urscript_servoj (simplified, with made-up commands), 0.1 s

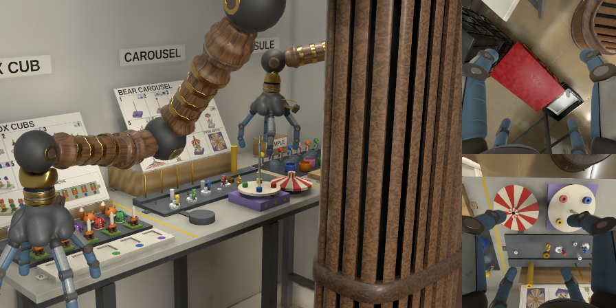R joints 63 77 -107 109 70 -76 0, 623 -328 972, 5 1 -100, 65 76 5, 159, tips 0 -93 179, 83 0 179, 0 85 179, -85 0 179. L joints -4 42 101 117 -43 -102 -23, 249 652 901, 0 0 -100, 0 -100 0, 195, tips 0 110 179, 110 0 179, 0 -110 179, -110 0 179. Torso joints 485. Base. Camera -886 1140 1487, 73 -63 -25, -65 -76 0
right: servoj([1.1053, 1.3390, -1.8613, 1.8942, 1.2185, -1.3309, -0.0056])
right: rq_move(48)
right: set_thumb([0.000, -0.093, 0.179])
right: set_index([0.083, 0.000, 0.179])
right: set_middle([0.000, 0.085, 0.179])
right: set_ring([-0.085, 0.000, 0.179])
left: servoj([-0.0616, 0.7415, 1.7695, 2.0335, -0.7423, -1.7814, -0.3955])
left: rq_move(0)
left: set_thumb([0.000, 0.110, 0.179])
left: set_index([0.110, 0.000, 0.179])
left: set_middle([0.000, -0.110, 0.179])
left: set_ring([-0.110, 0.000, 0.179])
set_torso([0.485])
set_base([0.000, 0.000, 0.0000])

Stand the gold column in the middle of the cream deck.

right: servoj([1.0378, 1.3400, -1.8146, 1.7405, 1.2675, -1.3353, -0.1029])
right: rq_move(70)
right: set_thumb([0.000, -0.084, 0.179])
right: set_index([0.071, 0.000, 0.179])
right: set_middle([0.000, 0.074, 0.179])
right: set_ring([-0.073, 0.000, 0.179])
set_base([0.000, 0.000, -0.0001])
